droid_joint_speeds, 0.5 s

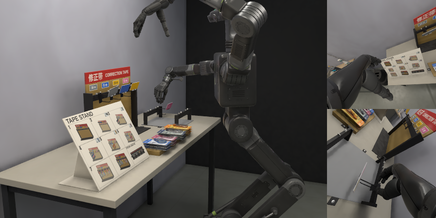R joints 53 81 -57 49 128 -77 -104, 391 -645 128, 15 -9 -99, 50 86 0, 17, tips 15 31 124, 24 63 125, 6 63 125, -10 40 66, -21 39 59. L joints 7 127 32 94 121 -83 22, 369 363 568, 0 0 -100, -100 0 0, 96, tips 15 12 123, 21 -106 124, 4 -106 125, -13 -107 122, -28 -104 102. Torso joints 288. Base. Camera 264 1736 542, 5 -98 -19, -100 -4 -1

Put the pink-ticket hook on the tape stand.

[0.01, -0.07, -0.22, -0.09, 0.14, 0.12, -0.13, 0.83, 0.000, 0.000, 0.000, 0.000, 0.000, 0.000, 0.000, 0.000, 0.000, 0.000, 0.000, 0.000, 0.000, 0.000, 0.000, 0.00, 0.00, 0.00, 0.01, 0.00, 0.00, 0.00, 0.00, 0.000, 0.000, 0.000, 0.000, 0.000, 0.000, 0.000, 0.000, 0.000, 0.000, 0.000, 0.000, 0.000, 0.000, 0.000, 0.002, 0.000, 0.000, 0.000]
